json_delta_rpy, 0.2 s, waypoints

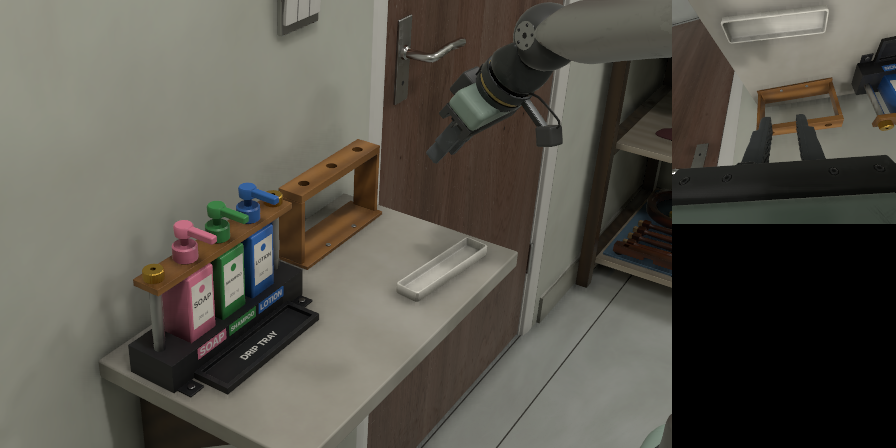R 480 -109 193, 57 -8 -82, 13 99 0, 27. Camera -46 937 742, 48 -72 -50, -83 -56 2

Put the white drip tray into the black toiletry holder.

{"arm": {"position": {"x": -9.9, "y": -30.8, "z": -42.9}, "rotation": {"roll": 0.1, "pitch": 0.5, "yaw": 0.5}}}
